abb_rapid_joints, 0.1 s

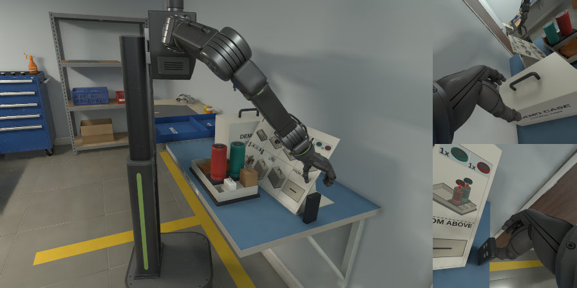R joints 75 71 -122 88 8 -13 104, 504 -427 958, 11 14 -98, 98 -16 9, 43, tips 13 12 104, 17 67 105, 4 67 106, -10 68 102, -23 70 91. L joints 61 97 -83 118 130 -36 -67, 384 326 1121, 11 -17 -98, -53 83 -20, 72, tips 13 3 104, 18 -81 105, 3 -81 105, -10 -82 102, -23 -82 89. Torso joints 919. Base. Camera 104 -1140 1357, 10 93 -36, 99 -10 3
T_ROB_R: MoveAbsJ [75.2,70.6,-121.7,87.6,8.5,-13.1,104.2], vmax, fine, tool0;
T_ROB_R: g_MoveTo 42.7;
T_ROB_R: Set_thumb [12.6,11.9,104.4];
T_ROB_R: Set_index [17.4,67.2,105.3];
T_ROB_R: Set_middle [3.6,67.1,105.6];
T_ROB_R: Set_ring [-10.2,67.9,101.8];
T_ROB_R: Set_little [-23.3,69.7,91.4];
T_ROB_L: MoveAbsJ [60.6,97.2,-83.5,117.9,130.3,-35.6,-67.1], vmax, fine, tool0;
T_ROB_L: g_MoveTo 71.8;
T_ROB_L: Set_thumb [12.5,2.9,104.1];
T_ROB_L: Set_index [17.5,-81.5,105.4];
T_ROB_L: Set_middle [3.3,-81.5,105.2];
T_ROB_L: Set_ring [-10.5,-81.6,102.1];
T_ROB_L: Set_little [-23.2,-82.1,88.9];
Set_torso [918.8];
Set_base [0.0,0.0,0.0];

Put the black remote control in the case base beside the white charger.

T_ROB_R: MoveAbsJ [73.5,68.9,-119.6,89.0,13.1,-23.2,109.6], vmax, fine, tool0;
T_ROB_R: g_MoveTo 42.9;
T_ROB_R: Set_thumb [12.7,11.9,104.5];
T_ROB_R: Set_index [17.4,67.6,105.4];
T_ROB_R: Set_middle [3.6,66.8,105.1];
T_ROB_R: Set_ring [-10.2,68.6,101.8];
T_ROB_R: Set_little [-23.4,70.0,92.2];
T_ROB_L: g_MoveTo 72.0;
T_ROB_L: Set_thumb [12.6,3.0,104.1];
T_ROB_L: Set_index [17.5,-81.3,105.4];
T_ROB_L: Set_middle [3.6,-81.5,105.2];
T_ROB_L: Set_ring [-10.4,-81.8,102.1];
T_ROB_L: Set_little [-22.9,-82.3,88.9];
